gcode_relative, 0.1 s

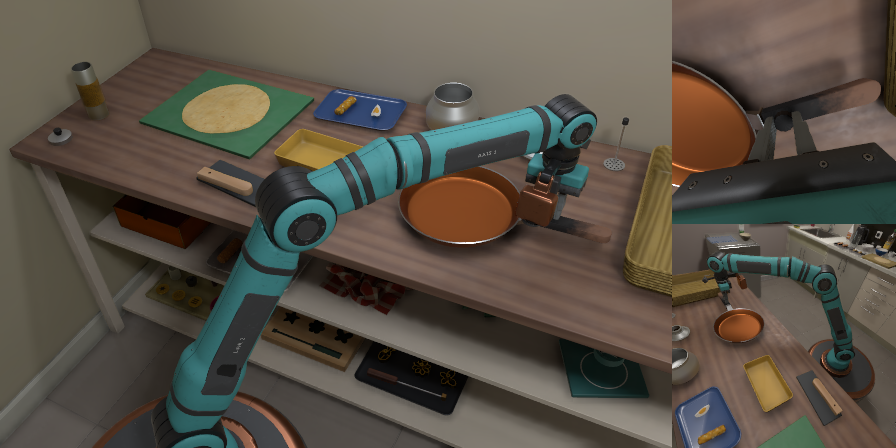R 863 -294 76, 0 0 -100, 27 -96 0, 24. Camera -132 -831 1034, 45 58 -67, 75 -66 -7

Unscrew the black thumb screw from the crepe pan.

G91 G1 X-3.4 Y-0.8 Z0.0 A0.0 B0.0 C0.0 S0.0
